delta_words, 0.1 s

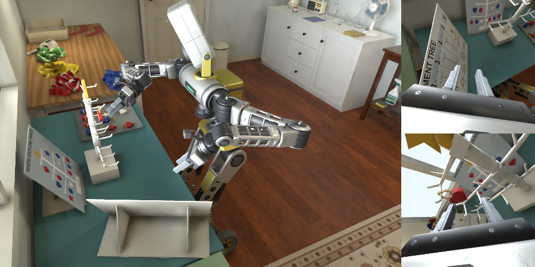R -370 673 1093, -61 43 -66, -19 73 65, 61. L -61 709 799, -69 72 8, 17 5 98, 36. Base. Camera 1026, 1 58 82, 100 -2 0

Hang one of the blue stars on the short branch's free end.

R down 28 away 54 tipaway 1 cw 6 tipright 13 open 4 L right 0 B500500500
